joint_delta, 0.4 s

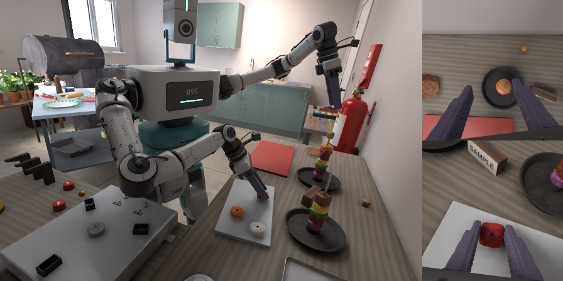R joints 64 12 -85 112 -144 75 55, 426 121 38, 44 43 -79, 69 -72 0, 39. L joints 132 66 -99 96 90 -107 -121, 472 437 334, 32 21 -93, 54 -84 0, 65. Torso joints 372. Base. Camera 762 -461 490, -68 63 -39, 66 75 6

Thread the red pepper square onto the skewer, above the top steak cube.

R579492584497620549449498 B500500500
